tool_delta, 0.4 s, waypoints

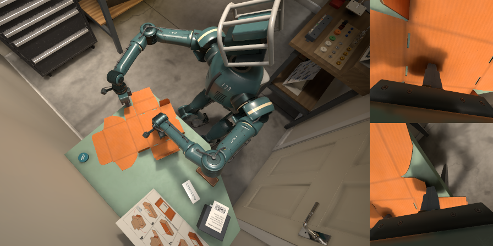R -255 956 449, 9 97 -21, -40 22 89, 0. L -59 966 294, -5 100 6, -40 -7 91, 0. Base. Camera 981, 8 94 34, 100 -8 0

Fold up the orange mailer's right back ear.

R501467480502500500501 L499499514499500500501 B500500500
